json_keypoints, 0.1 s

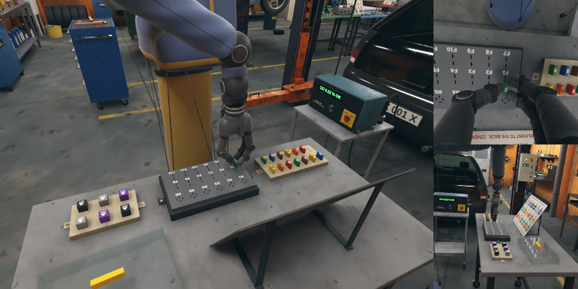R 670 -77 99, 0 6 -100, 3 100 6, 2, tips 0 -13 176, 15 12 178, -15 11 178. Base. Camera 1257 -403 620, -75 33 -57, 40 92 0
{"arm": {"points": [669.1, -84.5, 218.7, 669.2, -88.1, 98.3, 669.8, -66.1, 99.7], "thumb": [0.0, -13.3, 175.8], "index": [15.2, 11.5, 177.8], "middle": [-15.2, 10.9, 177.5]}, "base": [0.0, 0.0, 0.000]}

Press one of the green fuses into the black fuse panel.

{"arm": {"points": [669.8, -84.3, 216.1, 669.9, -86.9, 95.7, 670.3, -66.9, 96.9], "thumb": [0.0, 14.3, 160.7], "index": [15.2, -10.5, 167.8], "middle": [-15.2, -10.0, 167.6]}, "base": [0.0, 0.1, 0.000]}
